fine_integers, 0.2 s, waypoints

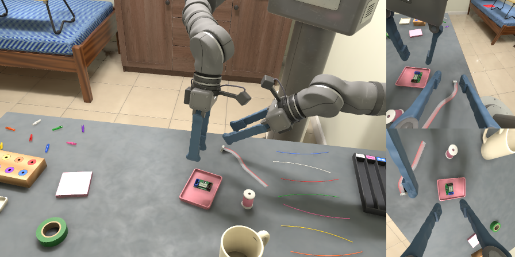R 695 47 100, 27 12 -96, 86 42 29, 49. L 572 69 96, 31 -70 -64, -94 -33 -9, 50. Camera 1134 410 629, -59 -51 -63, -67 74 3
69532,4670,9982,15635,25030,3686,4947,57238,6898,9613,20266,-14989,10259,5030

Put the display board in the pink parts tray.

69140,2872,12095,15706,25129,3619,6392,57592,8787,11603,19937,-15262,10120,6470
